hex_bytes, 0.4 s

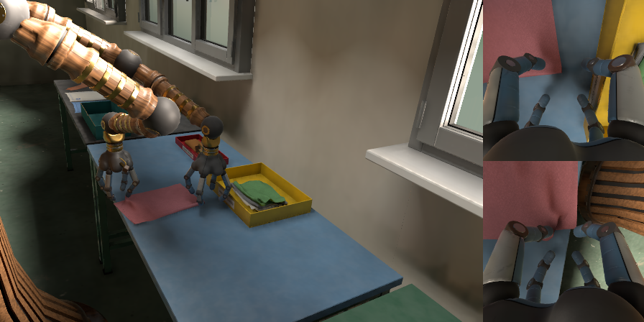R -441 773 1401, 0 100 0, -99 0 17, 62, tips 0 -41 179, 41 0 179, 0 41 178, -40 0 179. L -90 755 1391, -5 100 7, 28 -6 96, 100, tips 0 60 179, 60 0 179, 0 -60 179, -60 0 179. Base. Camera 808, 2 40 92, 100 -6 0

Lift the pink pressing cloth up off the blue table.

8DE78C61F8008008007D78007508018B48008008008B480074C8008009338BF6E38647857AE7D7800800800800800800800800800800800800800800800
